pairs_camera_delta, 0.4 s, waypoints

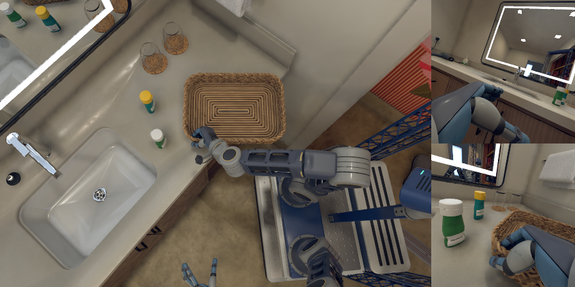R -78 -15 1076, -62 18 76, -5 -98 19, 8, tips 13 24 104, 17 45 105, 4 45 105, -10 44 101. L -50 392 986, -20 -85 48, 95 -5 30, 81, tips 13 10 103, 18 -89 104, 3 -89 105, -11 -90 102. Camera 1934, 0 -28 -96

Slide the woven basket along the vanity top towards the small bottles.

R: position x=+0 y=+0 z=+0 grip=+34 thumb thumb_x=+0 thumb_y=-15 thumb_z=+0 index index_x=+0 index_y=+20 index_z=+0 middle middle_x=+0 middle_y=+18 middle_z=+0 ring ring_x=+0 ring_y=+21 ring_z=+1 | L: rotation rx=-0.1 ry=+0.0 rz=+0.0
